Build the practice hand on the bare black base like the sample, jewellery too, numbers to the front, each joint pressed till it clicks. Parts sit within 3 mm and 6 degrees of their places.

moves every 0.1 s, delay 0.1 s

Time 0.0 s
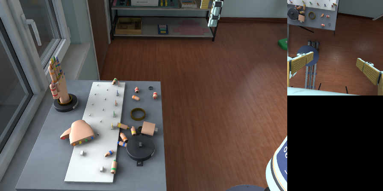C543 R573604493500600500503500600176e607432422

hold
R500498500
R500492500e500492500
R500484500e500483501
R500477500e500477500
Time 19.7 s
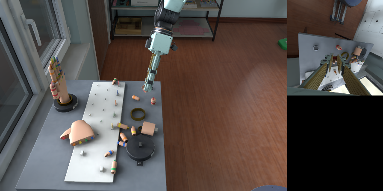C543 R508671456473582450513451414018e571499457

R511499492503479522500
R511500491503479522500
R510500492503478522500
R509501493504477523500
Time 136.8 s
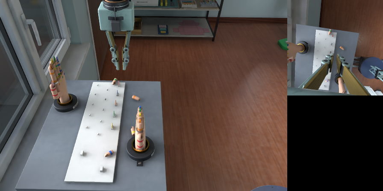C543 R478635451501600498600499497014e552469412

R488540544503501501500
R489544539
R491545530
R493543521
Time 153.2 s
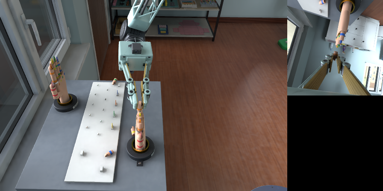C543 R498624380506515401599507508015e545510430

R501510494491505496500
R501507498496502498500
hold
hold
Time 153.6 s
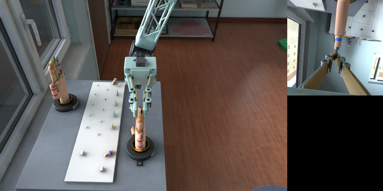C543 R498627376499499400600500499015e544522432

R500501500501500500500
hold
R500502500
R500504500
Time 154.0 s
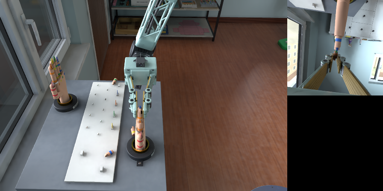C543 R498627376499500400600500499015e544522432

R500506500
R500507500
R500506500
R500505500
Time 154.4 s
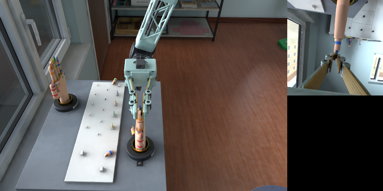C543 R498630376499500400600500499015e543524432

hold
hold
hold
R500505500
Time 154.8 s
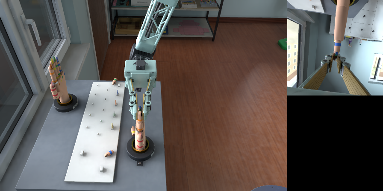C543 R498630376499499400600500499015e543525432

R500507500502500500500
R500508500503500500500
R500509500
R500507500503500500500
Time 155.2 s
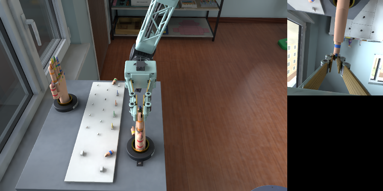C543 R498632376499500400600500499015e543526432

R500508500504500500500
hold
hold
R500504500502500500500
R500502500500500500500
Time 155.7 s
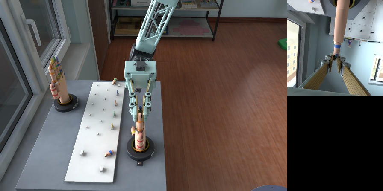C543 R498632376499501400600500499015e543526432

R500500500
R500499500500500500500
hold
hold
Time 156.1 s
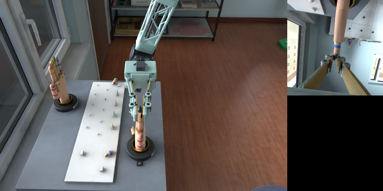C543 R498632376499501400600500499015e543526432

R500499500499500500510
hold
hold
hold
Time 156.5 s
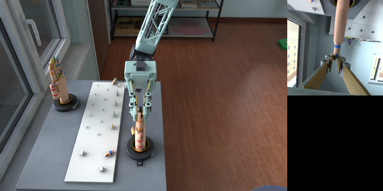C543 R498632376499500400600500499021e543526432

R500498502
R500493505
R500484511502500500500
R499476519504499500500
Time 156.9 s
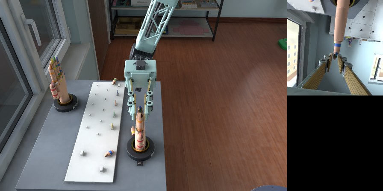C543 R498630377499500400600500499025e544525432

R495480530509496501500
R490498541516494502500
R487518543519493502500
R487532539519493502500
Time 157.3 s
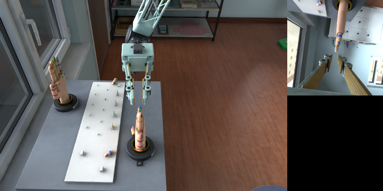C543 R496624389503513401600501503026e548515435

R489543530517494502500
R491549523514495502500
R493553517512497501500
R494555512511498501500
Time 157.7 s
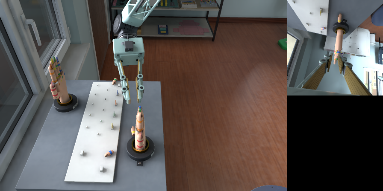C543 R492640403512536407599501513026e547522436

R496554508509498501500
R498551504508499501500
R499543501506500501500
R500529499504500502500
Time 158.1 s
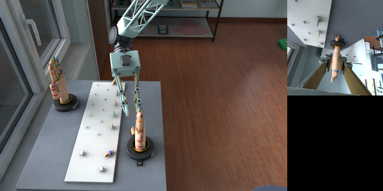C543 R490662407516546412598500517026e544537435

R500522499503500501500
R499518500503500501500
R500514499
hold
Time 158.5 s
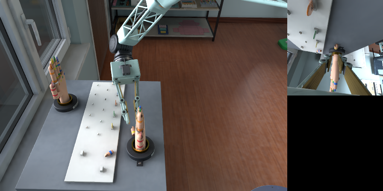C543 R490672407516549414598500518026e544545435

R500501500
hold
hold
R500505499
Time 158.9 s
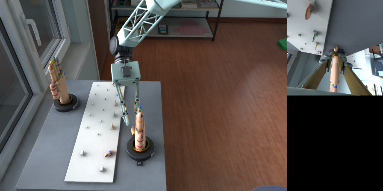C543 R490674407515550415598500518026e544545435

R501510498501500500500
R501514496
R501515495501501499500
R500514496
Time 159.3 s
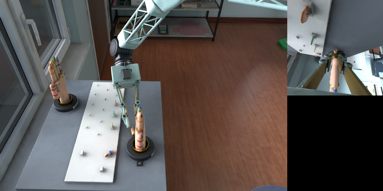C543 R490677406515550415598500518026e543547434

R500511496
R501507497500500501500
R500504498
R500502500
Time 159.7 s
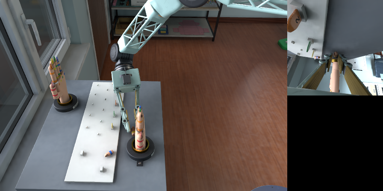C543 R490682404515550415598499517026e543551433

hold
R500500500500500500474
hold
hold
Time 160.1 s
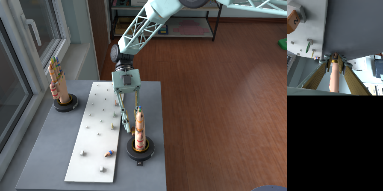C543 R490683404515551415598500517025e543551433

hold
hold
hold
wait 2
R500492500
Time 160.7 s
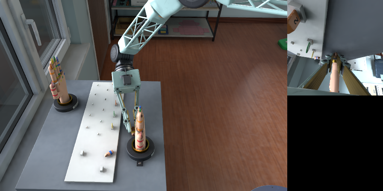C543 R490683404515551415598500517016e543551433

R499482500500499502500
R498467500501496507500
R496456499501493513500
R494447498502488520500
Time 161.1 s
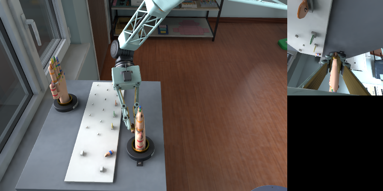C543 R490675404514551415598505519016e543543433

R493444496502485524500
R493448495502483526500
R494454494502481526500
R496460493502481526500
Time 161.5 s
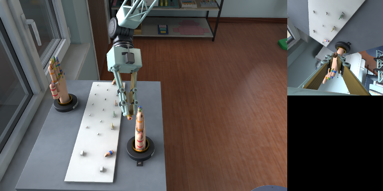C543 R487653402510559420586536537016e544514430

R497465492502481526500
R498469491502480526500
R498472491502479525500
R499474491503479524500
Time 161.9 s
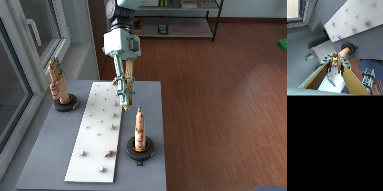C543 R486638399507566425552562559016e547493423

R501477491503479524500
R502479490503478524500
R503482490503478523500
R503483490504477523500
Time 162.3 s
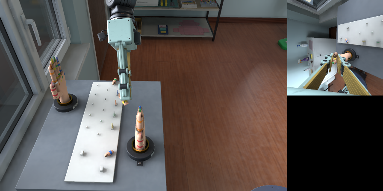C543 R486628395504571430506570572016e550478417

R504485491504477522500
R506487491504476522500
R507489490504476521500
R507490489504476520500
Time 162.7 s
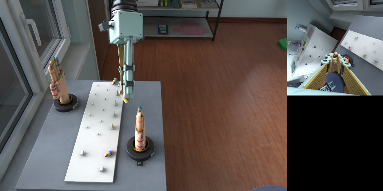C543 R488621391502577436459559570016e553466410

R508492490504475520500
R509494491504474520500
R510496491504474519500
R511499491505474518500
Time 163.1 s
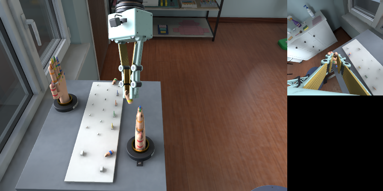C543 R491618387500581441421536550016e557456404

R512503491505474518500
R512506493504474516500
R510510496504477514500
R506513498503484509500
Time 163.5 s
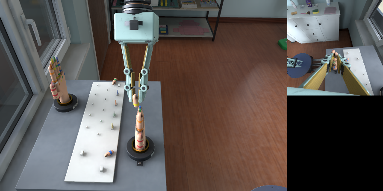C543 R496619383499585447402509517016e559451400

R504513499502492504500
R502512500501497501500
R501509500
hold
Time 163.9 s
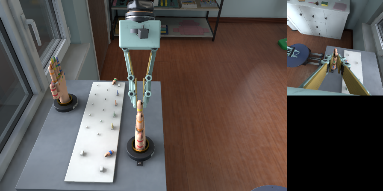C543 R498624382500586449400500502016e557452399

hold
R500500500
hold
hold
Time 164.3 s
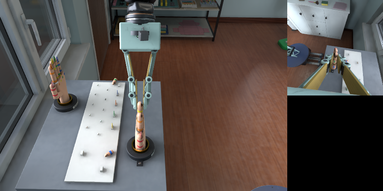C543 R498625382499586449400500502016e557453399

R500502500
R500505500
R500506500500499501500
R500506500
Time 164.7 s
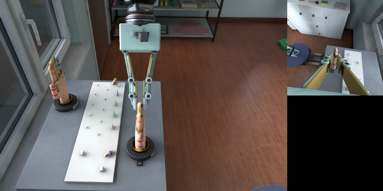C543 R498627382500586449400500502016e556454399

R500505500
R499505500
hold
R500504500
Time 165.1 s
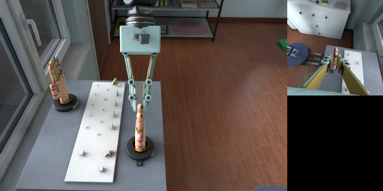C543 R498628382499586449400500501016e555455400

hold
hold
R500506500
R500508499
R500511499502500500500
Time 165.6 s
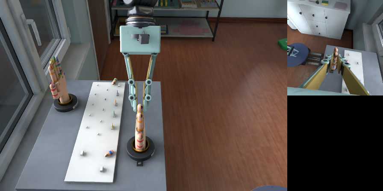C543 R498628382499586449400499501016e555455400

R500513498503500500500
R500514497504500500500
R500513498
R500514498503501500500
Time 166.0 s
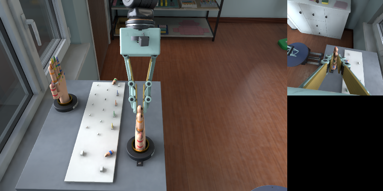C543 R498629382499586450400500500016e555456400

hold
hold
R500508499502500500500
R500504500501500500500
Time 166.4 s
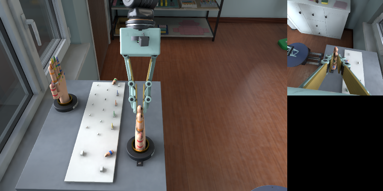C543 R498629382499586449400500501016e555456400

R500501500
R500500500500500500500
R500499500500500500500
hold
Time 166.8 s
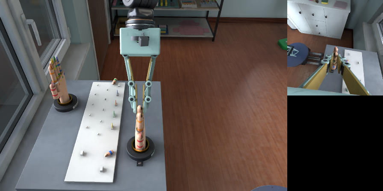C543 R498629382499586449400500501016e555456400

hold
R500499500500500500510
hold
hold
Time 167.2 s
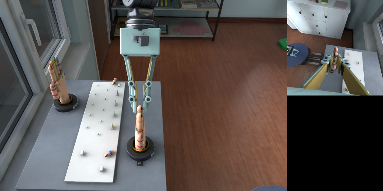C543 R498629382499586449400500501016e555456400

hold
R500499501
R500494502
R500487504501500500500
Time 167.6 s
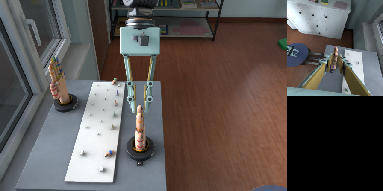C543 R498629382499586449400500501026e555456400

R498483509504498497500
R495484517508496493500
R488499531514496490500
R483515544519496488500
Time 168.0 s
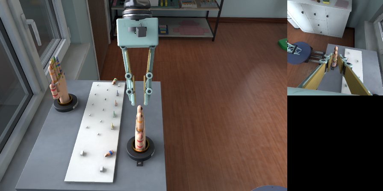C543 R497623386504589454400504499026e557452398

R480525550521497488500
R479527551523498490500
R480526550524499492500
R480526549525500493500
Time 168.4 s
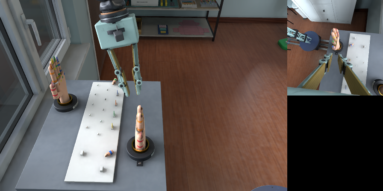C543 R490631406521595478402521498026e548464395

R480528549525500495500
R480528549526500496500
R480528550527500497500
R480528549527500499500
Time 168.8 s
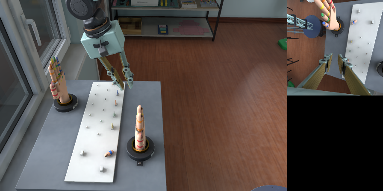C543 R482641427531595508405531507026e538481393

R481529548527500501500
R481528548528499502500
R480529548528499503500
R480529547529498504500
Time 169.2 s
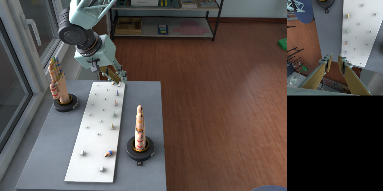C543 R475653448534586538406528520026e529501390

R481529547529497506500
R482528544528496507500
R485524536524495507500
R489519527520495507500
